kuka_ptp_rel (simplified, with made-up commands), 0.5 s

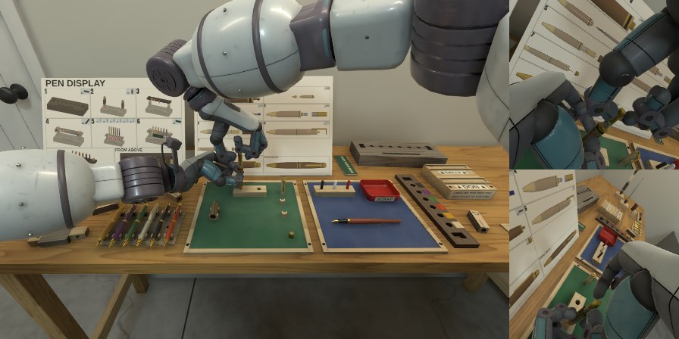R joints 148 5 -113 76 98 -110 150, 801 36 109, 0 -1 -100, 4 -100 1, 8, tips 24 38 133, 27 78 135, 9 55 83. L joints 123 53 -101 110 36 -16 131, 809 33 55, 8 -91 -40, -99 -13 10, 0, tips 25 -42 133, 28 -71 136, 9 -56 79. Torso joints 276. Base. Head 0 32. Camera 269 0 420, 84 0 -54, 0 -100 0

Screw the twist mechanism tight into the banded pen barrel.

R: PTP_REL {A1 2.48, A2 5.02, A3 0.03, A4 11.12, A5 -10.61, A6 10.17, A7 -18.13}
R: SET_thumb({thumb_x 0.0, thumb_y 1.5, thumb_z -0.8})
R: SET_middle({middle_x 0.0, middle_y -1.0, middle_z 6.9})
L: PTP_REL {A1 0.19, A2 -0.01, A3 -0.04, A4 0.09, A5 0.11, A6 -0.10, A7 -0.02}
L: GRIP(0.0)
SET_torso({t1 -1.0})
